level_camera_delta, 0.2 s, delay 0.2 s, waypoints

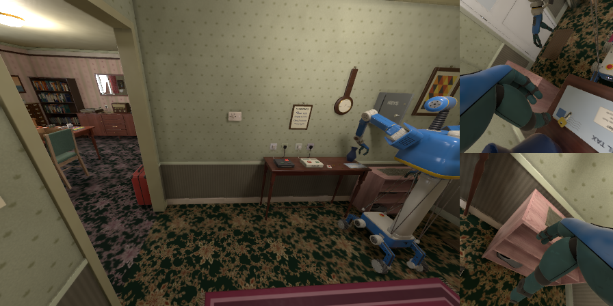R 1984 865 1409, 4 100 0, 14 0 99, 96, tips 15 -12 123, 21 106 124, 4 106 125. L 1595 688 1670, 0 100 7, -96 -2 29, 30, tips 15 -24 124, 21 -69 125, 4 -69 125. Base. Camera 838, 1 40 92, 100 -3 0

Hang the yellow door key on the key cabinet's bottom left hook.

R502501499500500500500 L503509502500500500492t500496500i500504500m500504500 B500500500
